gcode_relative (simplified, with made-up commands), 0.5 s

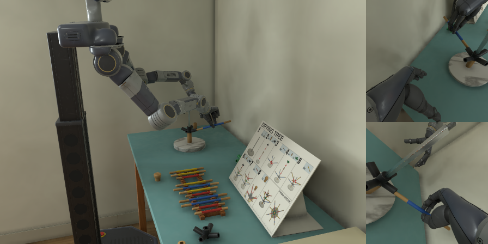R 583 120 143, 39 7 -92, 37 90 22, 6, tips 16 36 124, 24 57 125, 6 57 125, -10 43 56, -22 42 51. L 525 395 126, -31 -19 -93, -86 48 19, 96, tips 15 12 123, 21 -106 124, 4 -106 125, -13 -107 122, -28 -104 102. Base. Camera 158 -1484 718, 15 94 -32, 99 -17 -3

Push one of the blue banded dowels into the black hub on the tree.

T1 G91 G1 X-3.0 Y1.7 Z-0.7 A0.0 B0.0 C0.0 S0.0
